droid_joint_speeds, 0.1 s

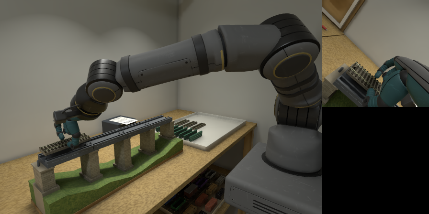R joints -92 53 -58 75 3 36 60, 469 438 991, 24 6 -97, 97 1 24, 14, tips 14 20 91, 15 58 92, 5 34 53. Torso joints 539. Base. Camera 6 622 1181, 64 -74 -23, -76 -65 -1

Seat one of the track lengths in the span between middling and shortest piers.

[0.04, 0.14, -0.03, -0.13, 0.06, 0.09, 0.22, 0.99, 0.000, 0.000, 0.000, 0.000, 0.000, 0.000, 0.000, 0.000, 0.000, 0.000, 0.000, 0.000, 0.00]
